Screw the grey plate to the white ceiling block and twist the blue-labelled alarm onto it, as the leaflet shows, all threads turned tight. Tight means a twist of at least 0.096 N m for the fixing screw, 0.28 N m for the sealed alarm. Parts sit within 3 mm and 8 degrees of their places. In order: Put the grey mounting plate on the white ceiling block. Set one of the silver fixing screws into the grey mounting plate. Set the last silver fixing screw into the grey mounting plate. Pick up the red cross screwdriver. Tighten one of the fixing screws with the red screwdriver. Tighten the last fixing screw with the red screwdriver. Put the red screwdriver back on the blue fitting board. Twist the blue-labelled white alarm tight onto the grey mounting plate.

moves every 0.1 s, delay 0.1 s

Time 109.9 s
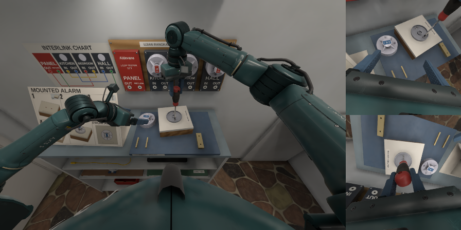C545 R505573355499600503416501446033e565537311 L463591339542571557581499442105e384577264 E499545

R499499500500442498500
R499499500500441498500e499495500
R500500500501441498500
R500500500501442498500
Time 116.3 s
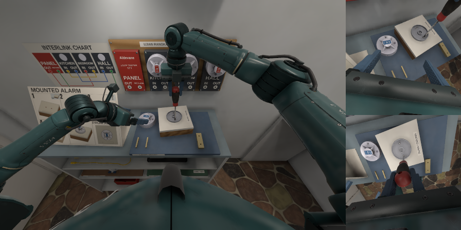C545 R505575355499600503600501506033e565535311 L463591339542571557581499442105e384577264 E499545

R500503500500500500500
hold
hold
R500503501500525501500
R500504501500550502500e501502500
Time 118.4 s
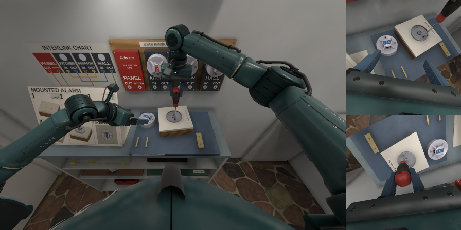C545 R506575356500600503403499525032e565539311 L463591339542571557581499442105e384577264 E499545

R500504500499559503500
R500504500500560503500e502504500
R499504500500560503500
R499503500500556502500
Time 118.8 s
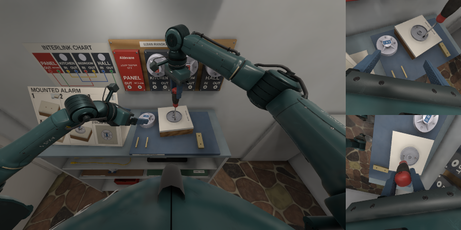C545 R506575355500600503458497591032e564540311 L463590339542571557581499442105e384577264 E499545

R499499500500535501500
R500495500500510501500
R500495500500480500500e502493500
R501497500500457499500e504486500 Le501500500
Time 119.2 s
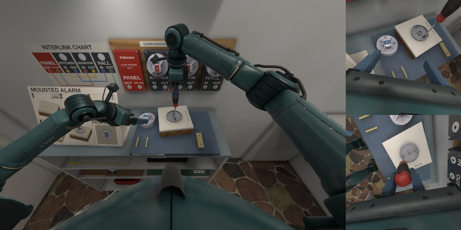C545 R505574355499600503507497600032e564541311 L463590339542571557581499442105e384577264 E499545

R501499501500448498500
R501500501500447498500
R500500501500445498500e501496499
R500499501500445499500
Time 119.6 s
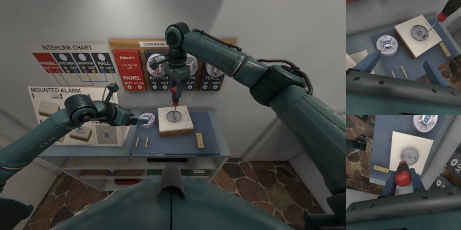C545 R506574355499600503440497580033e565538311 L463590339542571557581499442105e384577264 E499545

R500499500500446499500
R499500500501445499500
R499500500501445498500e500496500
R500500501500446498500
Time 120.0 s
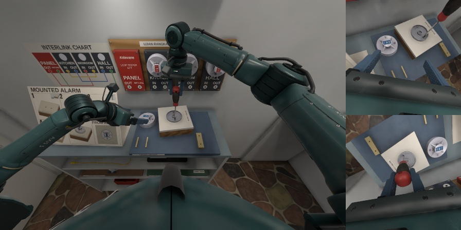C545 R506574355499600503400499510033e565537311 L463590339542571557581499442105e384577264 E499545

R500500501500445498500
R499500500500446498500
R499500500501446498500e500495500
R499499500501445499500
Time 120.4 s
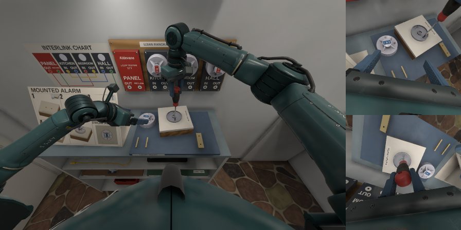C545 R505574356499600503425501434033e565536311 L463591339542571557581499442105e384577264 E499545

R500499499500445499500
R500501499500449498500
R500505500500468499500
R499508500500493500500
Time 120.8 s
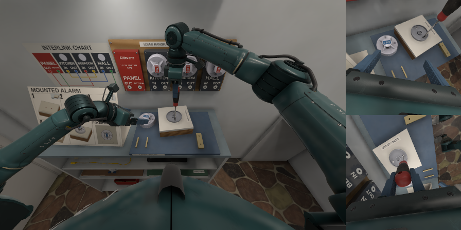C545 R505574355499600503496503400033e565535311 L463591339542571557581499442105e384577264 E499545

R500506501500520500500
R500504500500540501500
R501504500499550502500e502500500
R501504501499549502500
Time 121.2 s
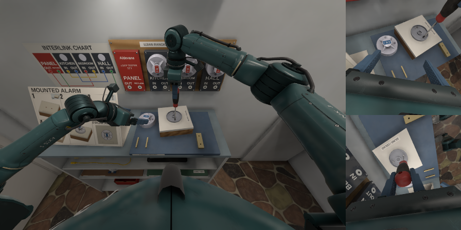C545 R505575356499600504476503403032e565536311 L463591339542571557581499442105e384577264 E499545

R501504500499530501500
R500504500500511500500
hold
R500503500499501500500
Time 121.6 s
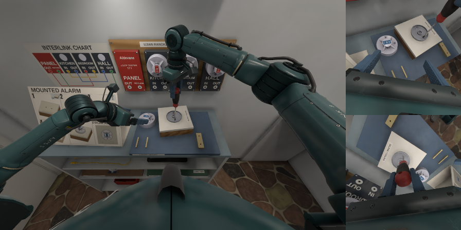C545 R505575356499600504436502423032e566536311 L463591339542571557581499442105e384577264 E499545

hold
hold
R500504500499509500500
R500504500499517501500
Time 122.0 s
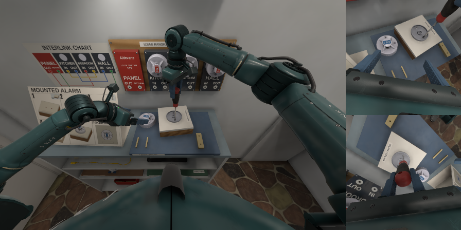C545 R505575356499600503435502424032e565536311 L463591339542571557581499442105e384577264 E499545

R501504500499519501500
R500504500500519501500
R500504500499520500500
R500504500499520501500
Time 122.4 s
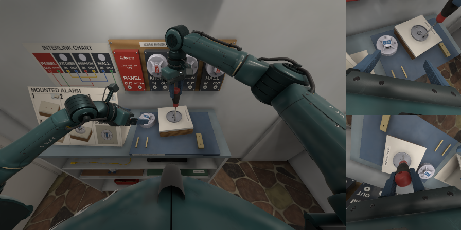C545 R505575356499600504418501443032e565537311 L463591339542571557581499442105e384577264 E499545

R501504500499520501500
R500504500500520501500
R500504500499520501500
R500504500499520501500
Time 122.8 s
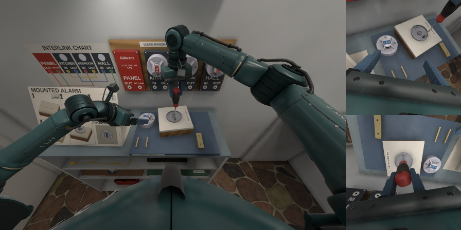C545 R505575356499600503405500469032e565537311 L463591339542571557581499442105e384577264 E499545

R500504499499520501500e501499500
R500504499500519501500
R500504500499520501500
R500504500499520501500
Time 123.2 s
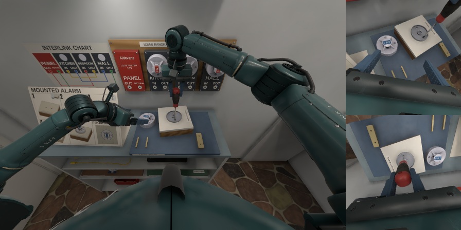C545 R506576356499600504400499497032e566537311 L463591339542571557581499442105e384577264 E499545

R500504500499520501500
R500504500499520501500
R500504500499520501500
R499504499500520501500
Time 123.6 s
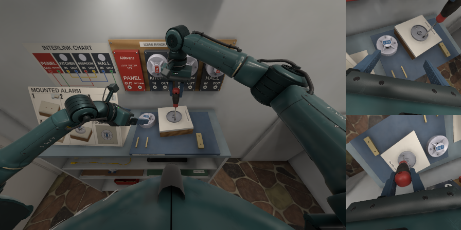C545 R506576356499600503403498526032e565538311 L463591339542571557581499442105e384577264 E499545

R500504499500520501500
R500504500499519501500
R500504501499520501500
R499504500499520501500
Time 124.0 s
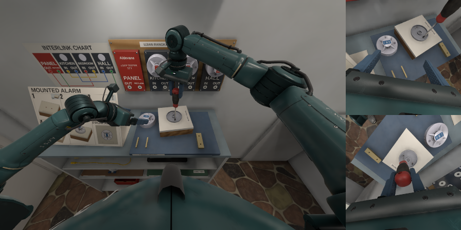C545 R506576356499600504414498552032e565538311 L463591339542571557581499442105e384577264 E499545

R500504500499520501500
R500504500500520501500e501500501
R500500501500495500500e501499501
R500500501
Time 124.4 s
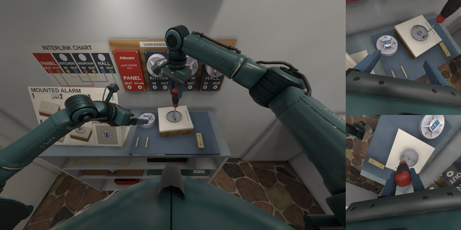C545 R506575355500600503432497573032e565538311 L463591339542571557581499442105e384577264 E499545

hold
hold
hold
R500495500500498500500
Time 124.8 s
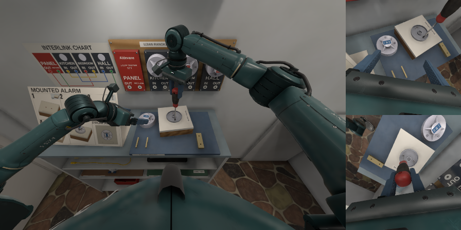C545 R506575355500600503424498565032e565538311 L463591339542571557581499442105e384577264 E499545

R500491500500495500500
R500490500500490500500
R500492500501484499500
R500493502501472499500
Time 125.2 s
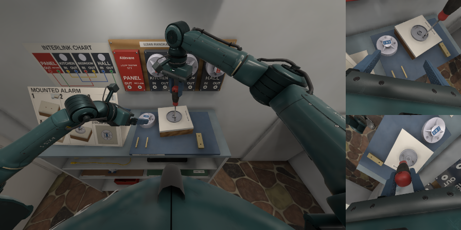C545 R506573355499600503419498558032e565537311 L463591339542571557581499442105e384577264 E499545

R500494503501460498500
R500496505501453498500
R499499506502449498500
R499500507502448498500e499495500
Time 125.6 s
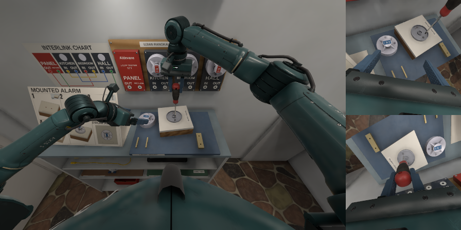C545 R506570357500600505400499508032e564535311 L463591339542571557581499442105e384577264 E499545

R499500506502447497500e499493500
R498500506503447496500
R498501505503448496500
R499501505502448496500
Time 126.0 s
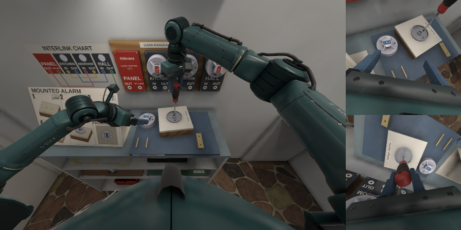C545 R505571359499600508425504434032e563534311 L463591339542571557581499442105e384578264 E499545

R500500504502448496500
R499500503502448495500
R499500503503447495500e499496501
R499500503503447495500
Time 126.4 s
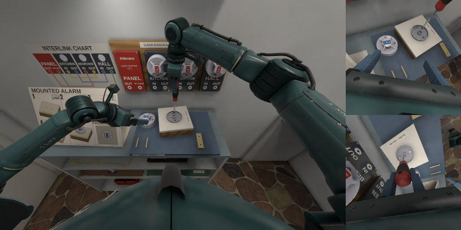C545 R505571361499600510493510401032e563534311 L463591339542571557581499442105e384578264 E499545

R500500503503448494500
R500500502502448494500
R499500502502448493500e501496499
R500500501503448493500
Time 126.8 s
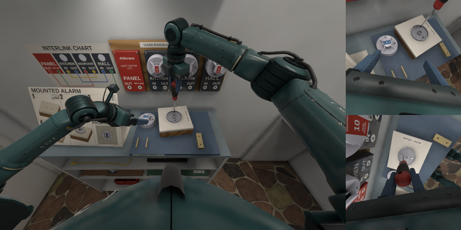C545 R504571362498599512567510426032e563533311 L463591339542571557581499442105e384578264 E499545

R500500500503448493500
R501501500503448493500
R501501500502450493500
R500500499502458494500e504496499
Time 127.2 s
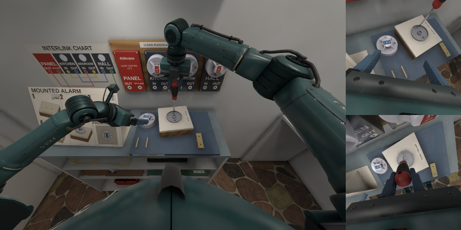C545 R504572363498599515600503495032e565532311 L463591339542571557581499442105e384578264 E499545

R500500499502470496500
R500499499501484498500
R500499500
hold
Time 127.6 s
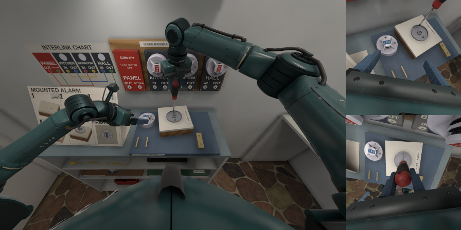C545 R504571362497599517591496540032e566531310 L463590339542571557581499442105e384577264 E499545

hold
R499503501500500499500
R499506503
R499508503
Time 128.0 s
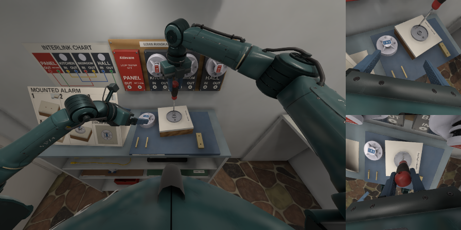C545 R504572363498599516591495541032e566531311 L463590339542571557581499442105e384577264 E499545

R500507502500503501500
R500505501500523504500
R500505501499546508500
R499505501498555509500
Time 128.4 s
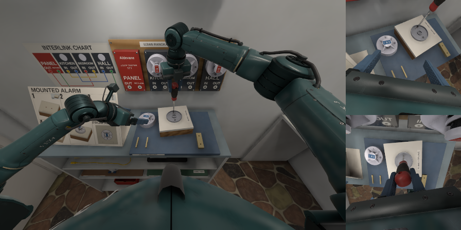C545 R504574364498599517598499519032e565533311 L463590339542571557581499442105e384577264 E499545

R499504502498558509500e499503499
R499504502499558510500e500503500
R500504502499557510500e501505500
R500504502499557510500e501504500
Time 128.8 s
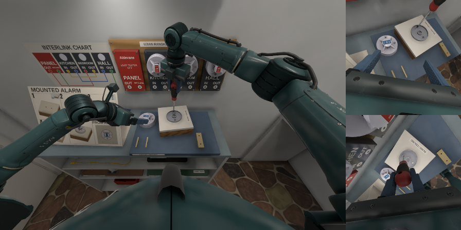C545 R504574364498599516577512438032e564534311 L463590339542571557581499442105e384577264 E499545

R500504502499558510500e499504501
R500504502499558510500e499504501
R500504502499557510500
R500504502499558510500
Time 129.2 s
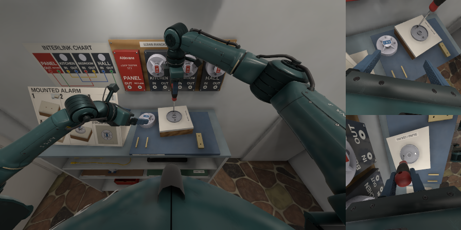C545 R504574364498599516501516401032e564535311 L463591339542571557581499442105e384577264 E499545

R500504502499558510500
R501504502499558510500
R501504502499558510500e501505500
R501504501499557510500e501504501
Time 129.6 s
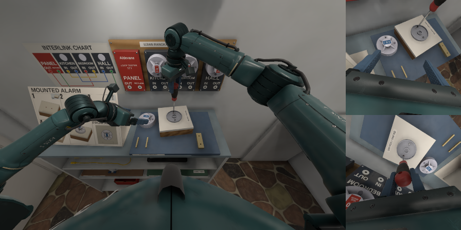C545 R504574364498599516424509436032e563537311 L463591339542571557581499442105e384577264 E499545

R501504501499557510500e501505500
R501504501499557510500e501506500
R500504501499558510500
R500504500499558510500
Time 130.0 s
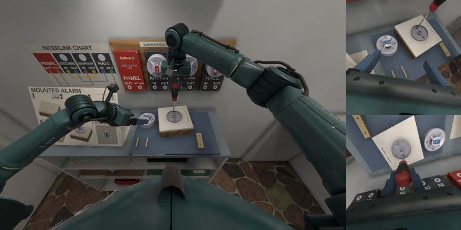C545 R505574364498599516401495515032e563539311 L463591339542571557581499442105e384578264 E499545

R500504500499558510500
R500504500499558510500
R500504500499558510500e500507500
R500504500499558510500e500506500
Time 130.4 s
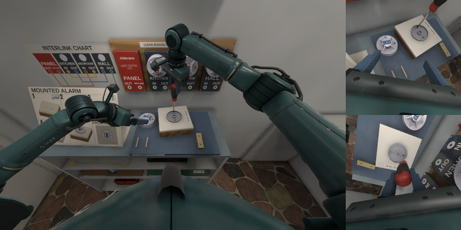C545 R505575364498599516448485584032e562542311 L463591339542571557581499442105e384577264 E499545

R500503501499554510500e500506500
R500500500500534506500
R500496500500509502500
R500495500501478497500
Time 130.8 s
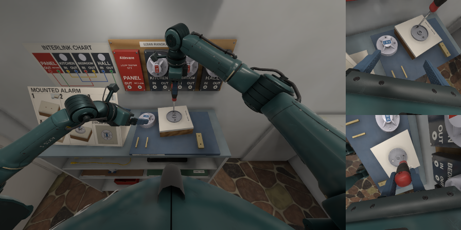C545 R505574363498599516508484598032e562543311 L463591339542571557581499442105e384577264 E499545

R500496500502454493500
R500499501502445491500
R500499501501443490500
R500500501501443490500e502491500
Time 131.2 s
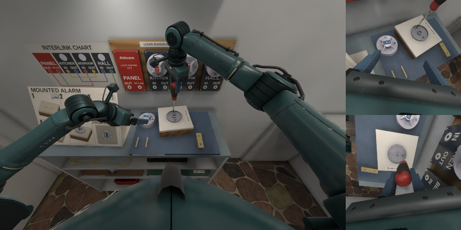C545 R505573364497599517444485581032e563542311 L463591339542571557581499442105e384577264 E499545

R499500501501443490500
R500499501501442490500
R499500500501442491500
R499500500501442491500
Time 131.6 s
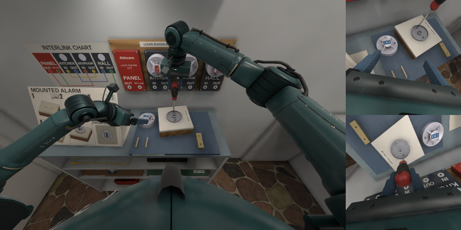C545 R504573364498599516400496509032e563539311 L463591339542571557581499442105e384577264 E499545

R499500500502442490500e501492500
R499499500502442490500
R500499499501442491500
R499501499501442491500
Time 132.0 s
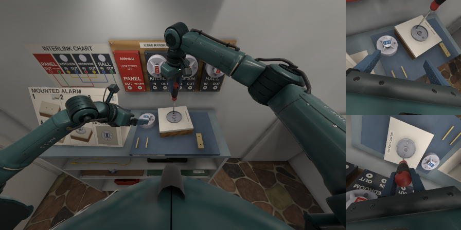C545 R504574364498599516430510430032e564537311 L463591339542571557581499442105e384578264 E499545

R499500500502443490500
R499499499502442490500
R500500499501442490500e500494500
R501500499501442490500
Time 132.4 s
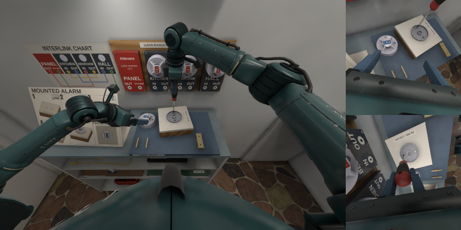C545 R504574364498599516511516402032e564536311 L463591339542571557581499442105e384578264 E499545

R500499500501443491500
R500499499502443491500
R500500499502442491500e504496499
R501500500501442490500
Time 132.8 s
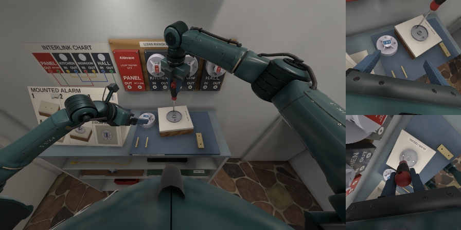C545 R504573363498599517583511446032e564534311 L463591339542571557581499442105e384577264 E499545

R501500500501446491500
R500504500501466495500
R500508501
R500506501
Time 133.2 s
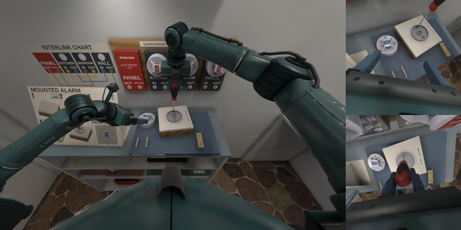C545 R504574364497599516600502506032e565533311 L463590339542571557581499442105e384577264 E499545

R500504501500500500500
hold
hold
R500504501499525504500
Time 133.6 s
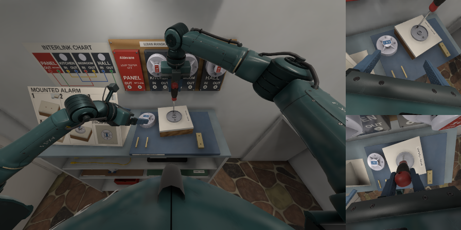C545 R504574364497599516600502506032e565533311 L463590339542571557581499442105e384577264 E499545

R499504502499549508500e499501500
R499503502499557509500
R499503502499558510500
R500503502499560510500
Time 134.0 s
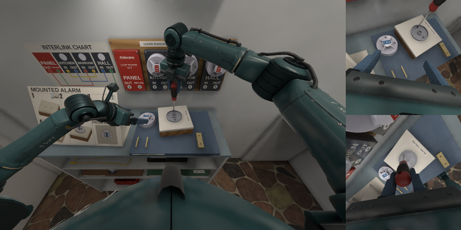C545 R504574364498599516581511443032e564533311 L463590339542571557581499442105e384577264 E499545

R500503502499559510500
R500503502499559510500e500503500
R500503502499558510500
R500503502499559510500
